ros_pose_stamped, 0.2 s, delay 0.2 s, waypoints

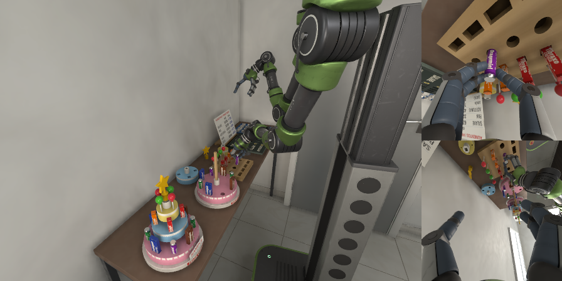R 409 -439 1262, 31 53 -79, -87 50 0, 100, tips 0 -59 146, 12 58 147, -12 58 147. L 402 -270 903, 28 -31 -91, 75 66 0, 11, tips 0 14 145, 12 -15 147, -12 -14 147. Base. Camera 172 773 1514, 32 -85 -42, -94 -34 -5
right_pose: {position: {x: 0.4093, y: -0.4394, z: 1.2620}, orientation: {x: -0.473, y: 0.819, z: 0.164, w: 0.282}}
right_gripper: {position: 0.0997}
right_thumb: {thumb_x: 0.0000, thumb_y: -0.0589, thumb_z: 0.1457}
right_index: {index_x: 0.0115, index_y: 0.0579, index_z: 0.1467}
right_middle: {middle_x: -0.0115, middle_y: 0.0579, middle_z: 0.1467}
left_pose: {position: {x: 0.4020, y: -0.2696, z: 0.9031}, orientation: {x: 0.402, y: 0.890, z: -0.088, w: 0.197}}
left_gripper: {position: 0.0110}
left_thumb: {thumb_x: 0.0000, thumb_y: 0.0136, thumb_z: 0.1452}
left_index: {index_x: 0.0115, index_y: -0.0149, index_z: 0.1470}
left_middle: {middle_x: -0.0115, middle_y: -0.0140, middle_z: 0.1468}
base: {forward: 0.0000, left: 0.0000, turn_left: 0.000}

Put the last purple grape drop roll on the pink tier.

right_pose: {position: {x: 0.4096, y: -0.4395, z: 1.2622}, orientation: {x: -0.473, y: 0.819, z: 0.162, w: 0.282}}
right_gripper: {position: 0.1001}
right_thumb: {thumb_x: 0.0000, thumb_y: -0.0595, thumb_z: 0.1457}
right_index: {index_x: 0.0115, index_y: 0.0575, index_z: 0.1470}
right_middle: {middle_x: -0.0115, middle_y: 0.0576, middle_z: 0.1470}
left_pose: {position: {x: 0.4063, y: -0.2177, z: 0.9594}, orientation: {x: 0.402, y: 0.890, z: -0.088, w: 0.197}}
left_gripper: {position: 0.0000}
left_thumb: {thumb_x: 0.0000, thumb_y: 0.0065, thumb_z: 0.1427}
left_index: {index_x: 0.0115, index_y: -0.0080, index_z: 0.1451}
left_middle: {middle_x: -0.0115, middle_y: -0.0088, middle_z: 0.1450}
base: {forward: -0.0004, left: 0.0002, turn_left: 0.000}
